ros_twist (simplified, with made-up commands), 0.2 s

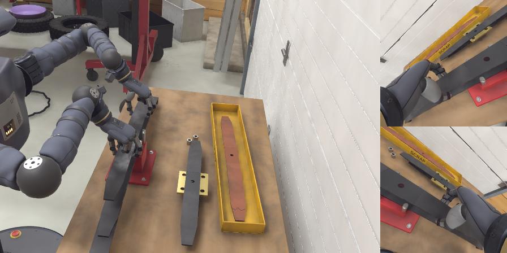R 488 -12 154, 1 3 -100, 100 2 2, 44, tips 15 17 125, 23 75 126, 6 76 125, -10 42 56, -22 42 51. L 483 239 153, 1 -3 -100, -100 -3 -1, 44, tips 15 -17 124, 24 -75 125, 6 -76 125, -10 -43 56, -22 -42 51. Base. Camera 731 -982 892, -4 85 -53, 99 10 8

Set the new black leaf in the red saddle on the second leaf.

right_twist: {linear: {x: 0.003, y: -0.001, z: -0.004}, angular: {x: 0.00, y: 0.00, z: 0.00}}
right_gripper: {position: 0.029}
right_thumb: {thumb_x: 0.000, thumb_y: 0.000, thumb_z: 0.000}
right_index: {index_x: 0.000, index_y: 0.000, index_z: 0.000}
right_middle: {middle_x: 0.000, middle_y: 0.000, middle_z: 0.000}
right_ring: {ring_x: 0.000, ring_y: 0.000, ring_z: 0.000}
right_little: {little_x: 0.000, little_y: 0.000, little_z: 0.000}
left_twist: {linear: {x: 0.000, y: 0.000, z: 0.000}, angular: {x: 0.00, y: 0.00, z: 0.00}}
left_gripper: {position: 0.029}
left_thumb: {thumb_x: 0.000, thumb_y: 0.000, thumb_z: 0.000}
left_index: {index_x: 0.000, index_y: 0.000, index_z: 0.000}
left_middle: {middle_x: 0.000, middle_y: 0.000, middle_z: 0.000}
left_ring: {ring_x: 0.000, ring_y: 0.000, ring_z: 0.000}
left_little: {little_x: 0.000, little_y: 0.000, little_z: 0.000}
cmd_vel: {linear: {x: 0.000, y: 0.000}, angular: {z: 0.00}}
